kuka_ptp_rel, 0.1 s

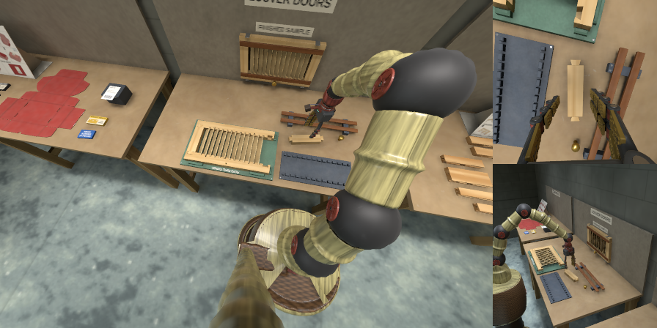R joints 5 20 22 93 3 44 68, 617 -39 117, 2 3 -100, 97 26 3, 66. Torso joints 267. Base. Head 11 66. Camera 37 202 847, 40 8 -91, 19 -98 0

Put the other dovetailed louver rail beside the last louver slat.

PTP_REL {A1 -0.10, A2 0.99, A3 0.24, A4 -0.57, A5 -0.78, A6 -0.29, A7 1.31}
